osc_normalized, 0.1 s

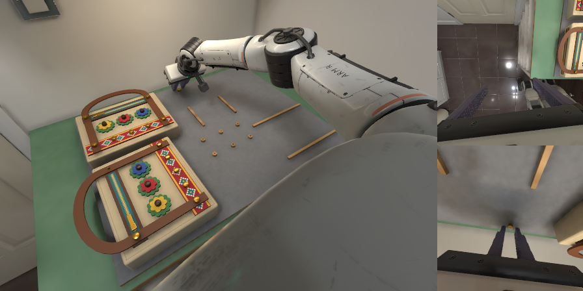R 774 -410 32, 65 -10 -75, 15 99 0, 26. L 380 300 247, 0 0 -100, 0 -100 0, 128. Base. Head -41 48. Camera 129 -52 488, 50 -44 -75, -66 -75 0

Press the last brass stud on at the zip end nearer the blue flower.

[-0.002, -0.001, -0.008, 0.000, 0.000, 0.000, 0.60, 0.000, 0.000, 0.000, 0.000, 0.000, 0.000, -1.00, 0.000, 0.000, 0.000, 0.000, 0.000]
